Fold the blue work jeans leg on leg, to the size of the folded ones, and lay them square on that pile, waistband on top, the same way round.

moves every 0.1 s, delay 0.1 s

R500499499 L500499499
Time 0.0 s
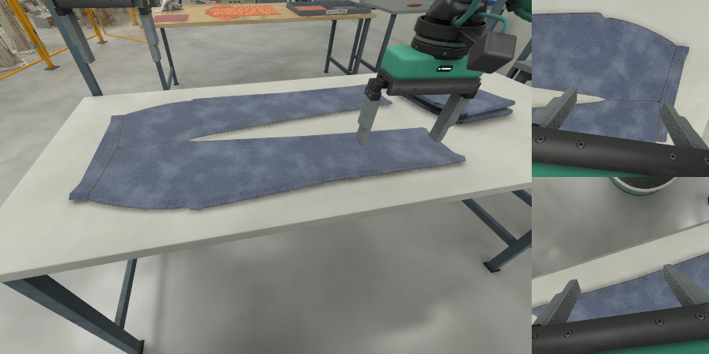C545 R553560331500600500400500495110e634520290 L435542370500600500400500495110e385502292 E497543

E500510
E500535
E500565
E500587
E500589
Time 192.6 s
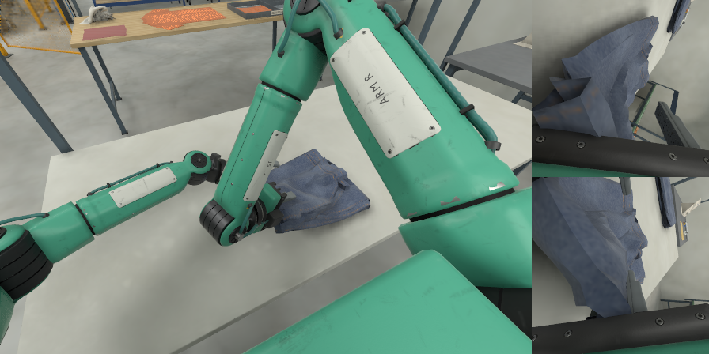C547 R517626349566545560542412520015e521524348 L504633375589540521536409518096e397595292 E474546

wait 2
R499501498500499501500 L500498499500500501487e502503500
R499503498 L499497500500500501473e502503500
R499504498 L499497500499500501500e502501500
R499504498 L499497500499500501480
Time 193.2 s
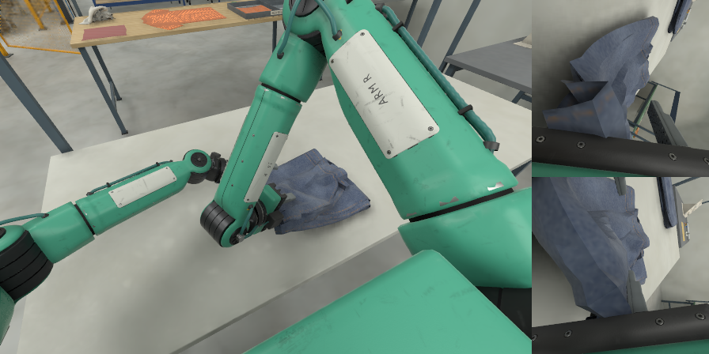C547 R516627349565546561542412521015e521525348 L504633375589541521537409518069e397596292 E474546

R499504498 L500497500
R499504498 L499497500500500502486
R499504499 L499496500
R499504499 L499496500499500501486
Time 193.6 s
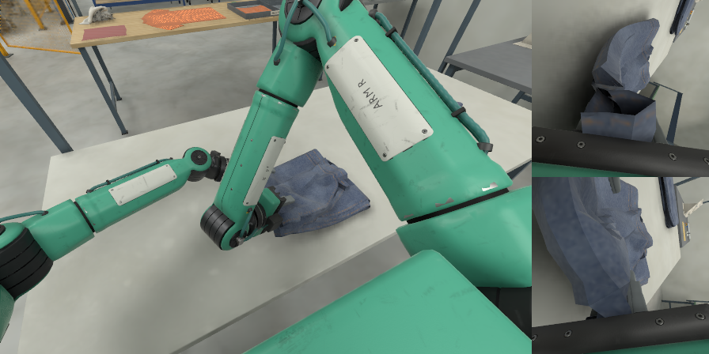C547 R516629349565546561543412521015e520528349 L504632375588543520540410519041e397594293 E474546

L499497499499500501500
R500500499 L499497500499500501490
R500499499 L499496500500500501490
L499496500500500501490
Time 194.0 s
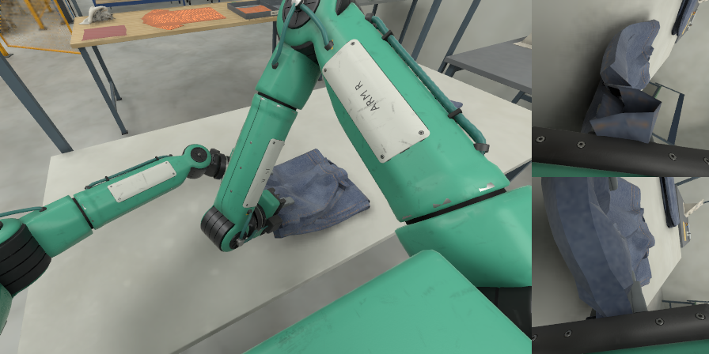C547 R516630349565546561543412521015e519528349 L503631376587544520541411520019e397592293 E474546

L499497499499500502490
L499497499499500502493
L499497499500500501493
L499498499500500500493
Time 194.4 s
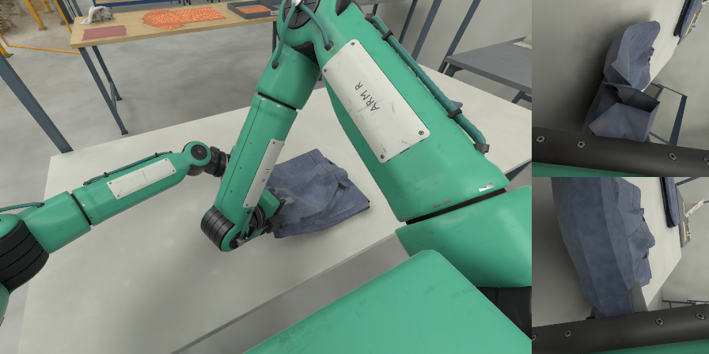C547 R516630349565546561543412521015e519528349 L503630376587546519542412521014e397591294 E474546

hold
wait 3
R500495499499500501500 L500495499499500502500
R501491499499500503500 L500490499498500504500
R501484499498500506500 L500483499497501506500
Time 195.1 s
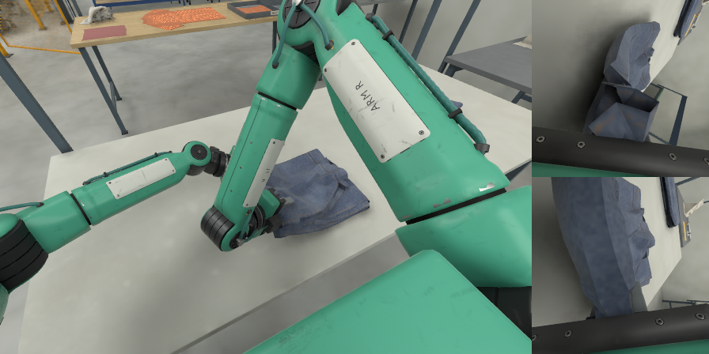C547 R516630349565546560543412521015e520528349 L503630376586547520543412521013e397590294 E474546

R502480499496499508500 L500478499496501508500e505466511
R501474500495499510500 L501474499495500510500e507456512
R501471499494500511500e551478501 L501471498494500511500
R500469498494500512500e559485503 L500469498494500512500
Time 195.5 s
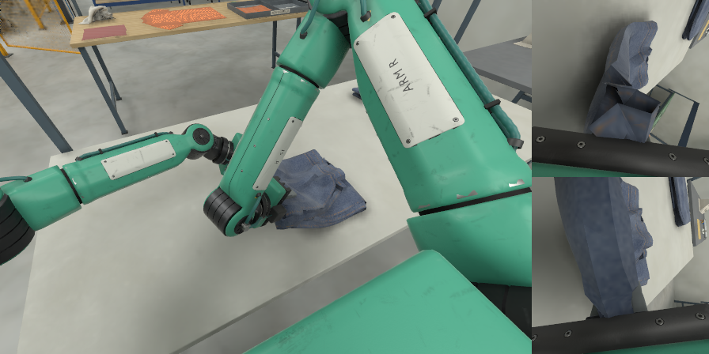C547 R517622349559556558552419526015e532518348 L503622376581557517552419526013e398575298 E474546

R501470499494500512500 L500469498493501513500
R501469499495500512500 L500469498493501513500
R500468498495500512500 L499467498494500512500
R499467496494500512500 L498467496494499512500
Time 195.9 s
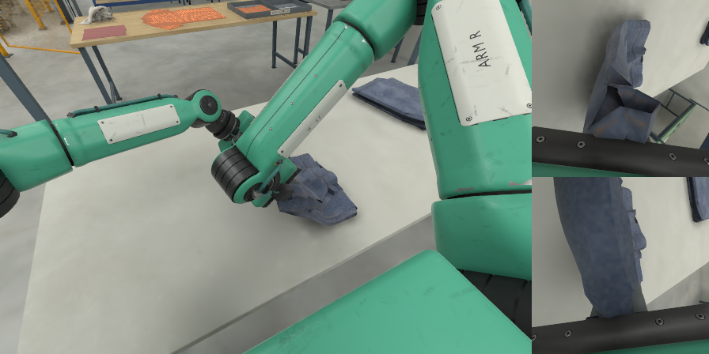C547 R517610349548570553565431532015e555511347 L503610376569572510566432532013e404557301 E474546

R499467495494499512500 L497467495494499512500e521466503
R498467495494498512500 L496467494493499512500e522466501
R497467494494497512500 L495466493493498512500e521467499
R497466493494497512500 L494466491494497511500e519469498
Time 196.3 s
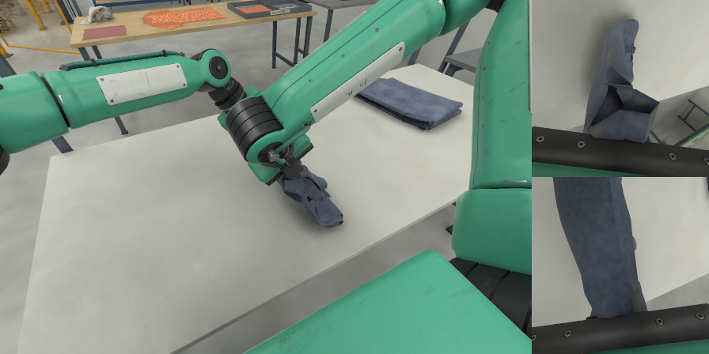C547 R516597348534582547576447539015e576507341 L502597375555583505576448539013e411542301 E474546

R496467492494497512500 L492466491494497511500
R496468492494496511500 L491468490494496510500
R495469493494495510500 L491468490494495509500
R494470493494493509500e525504489 L488470489494494509500e513478493
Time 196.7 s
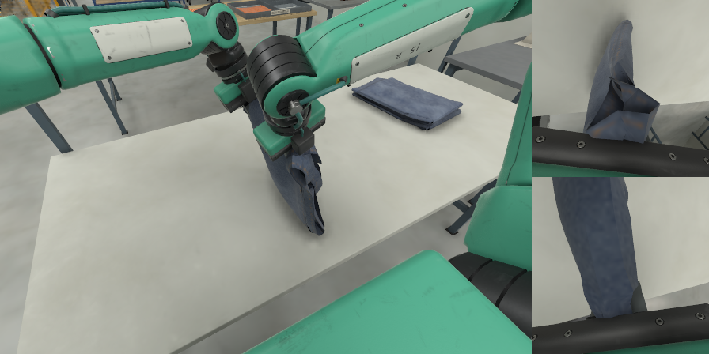C547 R515584345517590540581464546015e593508334 L500584372541591500581464546012e417529299 E474546

R492469492495492508500 L486468488494492509500e510476492
R492469491495490508500 L483469485494490508500e505478491
R491470491495489508500 L481470483494489507500e500480490
R490473492495488507500 L480473484494489506500e496481488
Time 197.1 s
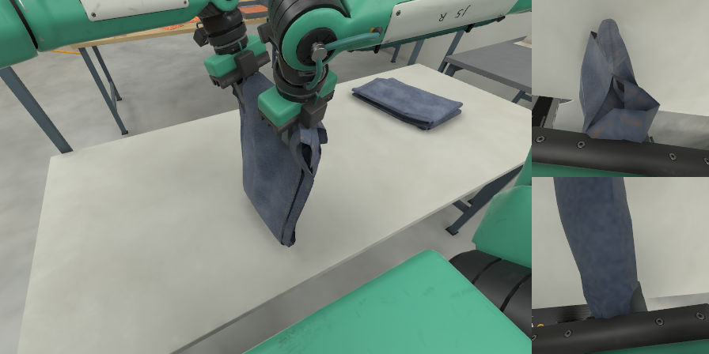C547 R512572343502594534579478558015e602509330 L494572367529596497578478558012e420519296 E474546

R489475492495487505500 L479476484495488505500e493482488
R487480492496487504500 L478481483495488503500e489485488
R486484492497488504500 L478483482496488502500e487486487
R486487493497488503500 L478485483497488502500e485487487
